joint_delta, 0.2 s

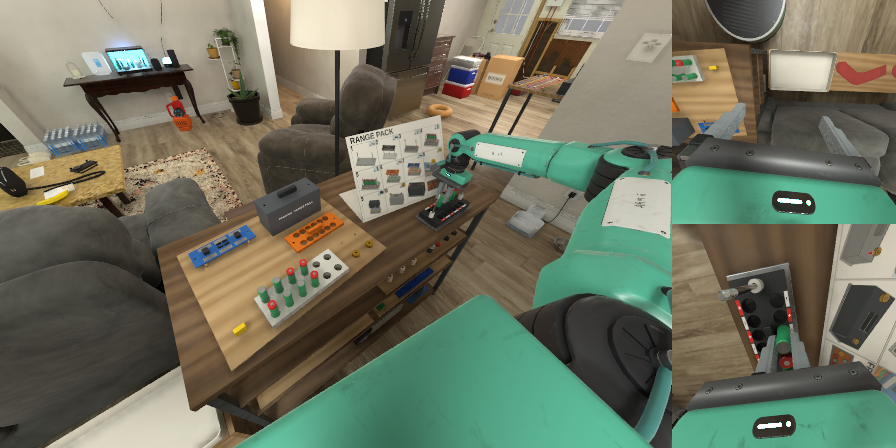R joints 100 77 -117 73 -82 74 -104, 536 -692 69, 0 0 -100, 99 15 0, 20. L joints 151 69 -123 123 120 -100 50, 405 349 367, 0 0 -100, 0 100 0, 110. Torso joints 625. Base. Head -28 45. Camera 126 -39 599, 63 -33 -71, -46 -89 0

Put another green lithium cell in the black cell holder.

R500501500501500500500510 E501500
